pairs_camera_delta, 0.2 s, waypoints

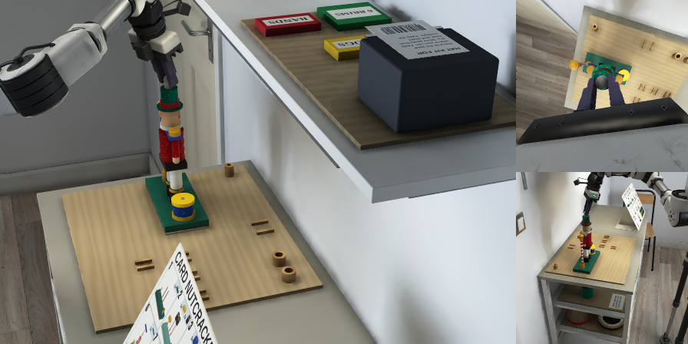R -195 -202 1856, 20 73 66, 74 33 -59, 21. Base. Camera 1044, -1 -88 -48

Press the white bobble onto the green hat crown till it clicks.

position x=+0 y=+0 z=+0 grip=+16 | base forward=+0 left=+0 turn_left=+0.0
